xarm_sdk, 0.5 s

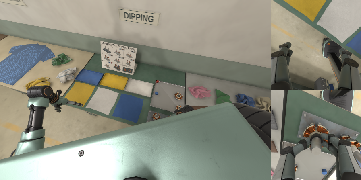R 183 -344 100, 0 0 -100, 12 99 0, 25, tips 0 -21 145, 12 20 146, -12 21 146. L 430 401 233, 0 0 -100, 0 -100 0, 126, tips 0 75 145, 12 -74 147, -12 -74 147. Base. Camera 116 -15 874, 47 -11 -88, -23 -97 0
right.set_servo_cartesian([183.2, -344.4, 99.8, 179.8, -0.1, 173.2])
right.set_gripper_position(167)
right.move_thumb(0.0, -21.3, 144.9)
right.move_index(11.5, 20.3, 145.8)
right.move_middle(-11.5, 20.6, 145.8)
left.set_servo_cartesian([429.8, 401.0, 233.1, -179.9, 0.1, 0.0])
left.set_gripper_position(850)
left.move_thumb(0.0, 75.1, 145.5)
left.move_index(11.5, -74.1, 146.5)
left.move_middle(-11.5, -74.1, 146.5)
base.move(0.0, 0.0, 0.0)

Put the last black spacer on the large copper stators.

right.set_servo_cartesian([182.9, -344.1, 99.4, 180.1, 0.1, 173.2])
right.set_gripper_position(207)
right.move_thumb(0.0, -25.1, 145.1)
right.move_index(11.5, 23.9, 145.9)
right.move_middle(-11.5, 24.3, 145.8)
left.set_servo_cartesian([429.5, 401.5, 233.3, -180.0, 0.1, 0.0])
